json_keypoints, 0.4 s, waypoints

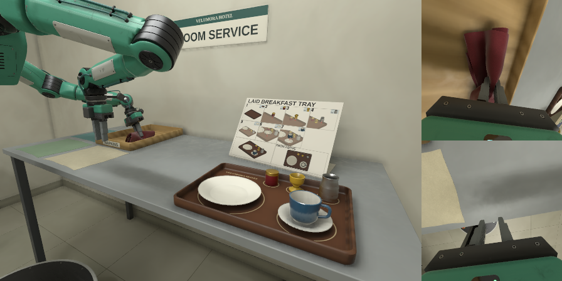R 290 -246 141, 0 -1 -100, -1 -100 1, 30. L 664 -25 47, 0 -43 -90, 1 -90 43, 11. Base. Camera -182 -993 335, 83 49 -25, 51 -86 0
{"right": {"points": [290.0, -244.6, 261.2, 290.2, -220.7, 140.9, 289.8, -271.0, 141.4]}, "left": {"points": [663.9, 26.6, 155.1, 663.7, -39.1, 53.5, 663.5, -10.9, 40.1]}, "base": [0.0, 0.0, 0.000]}

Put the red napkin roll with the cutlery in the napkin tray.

{"right": {"points": [289.9, -244.6, 261.2, 290.1, -220.7, 141.0, 289.7, -271.0, 141.5]}, "left": {"points": [663.5, 42.5, 150.4, 663.5, -31.5, 54.9, 663.4, -7.1, 40.2]}, "base": [0.1, -0.1, 0.000]}
